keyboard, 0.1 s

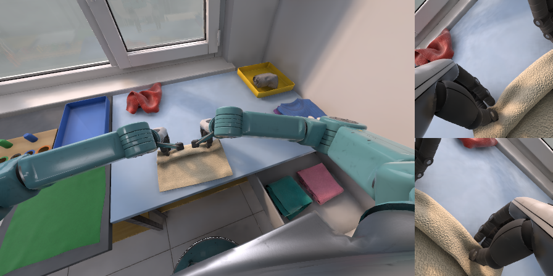R -2 474 319, -4 100 -8, -30 7 95, 11, tips 15 32 125, 21 59 125, 4 57 126. L -148 474 284, 6 100 -6, 19 -7 -98, 6, tips 15 -35 125, 21 -55 126, 4 -56 125. Base. Head -20 54. Camera 1204, 0 81 58, 100 0 0

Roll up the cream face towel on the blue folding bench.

R> s1 x11 thumb 0 -2 0 index 0 -1 0 middle 0 -2 0 L> s1 x6 index 0 1 0 middle 0 1 0
